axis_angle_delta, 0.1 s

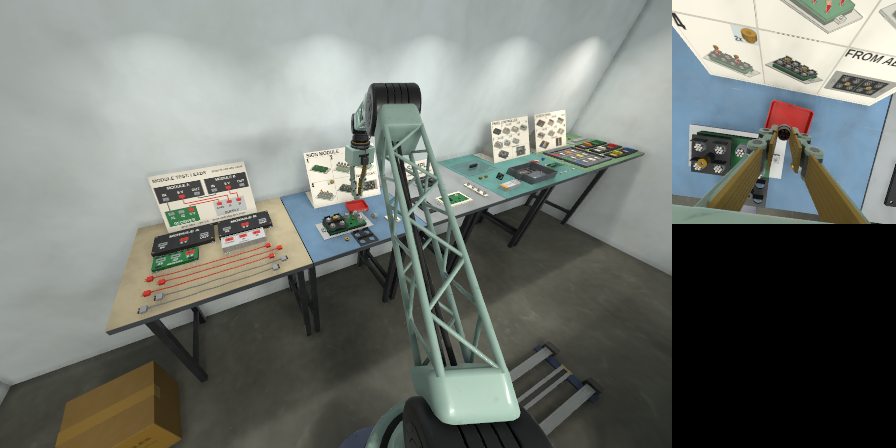R 991 -370 964, -2 1 -100, 0 -100 -1, 24. Camera 59 174 1594, 72 -32 -62, -41 -91 0

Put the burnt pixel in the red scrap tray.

position: 0.9 -0.7 -2.1; rotation: -0.47 -0.88 0.00 1.5; gripper: 0.0
